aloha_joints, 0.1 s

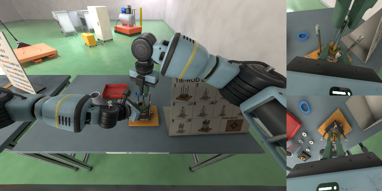R joints 117 10 -80 81 90 -100 -82, 520 -2 188, 1 1 -100, -45 -89 -1, 13. L joints 111 35 -109 120 9 -40 -97, 518 0 99, 62 -63 -47, -71 -70 -1, 31. Torso joints 414. Base. Head 0 45. Camera 191 0 503, 71 0 -71, 0 -100 0
[1.946, 0.613, -1.911, 2.092, 0.158, -0.702, -1.694, 0.28, 2.048, 0.172, -1.393, 1.417, 1.564, -1.748, -1.431, 0.12, 0.414, 0.000, 0.000, 0.000, 0.005, 0.786]

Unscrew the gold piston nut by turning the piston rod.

[1.943, 0.612, -1.910, 2.088, 0.156, -0.702, -1.692, 0.21, 2.049, 0.171, -1.395, 1.408, 1.570, -1.741, -0.939, 0.00, 0.414, 0.000, 0.000, 0.000, 0.005, 0.786]
